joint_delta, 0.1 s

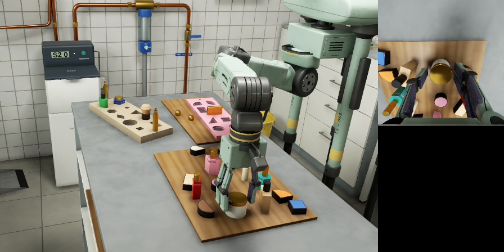R joints -15 106 -94 60 -74 94 -13, 671 465 47, 0 0 -100, 100 -2 0, 59. Torso joints 578. Base. Camera 1038 1103 545, -32 -85 -41, -94 33 5

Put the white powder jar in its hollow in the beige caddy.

R500500500500500500500478
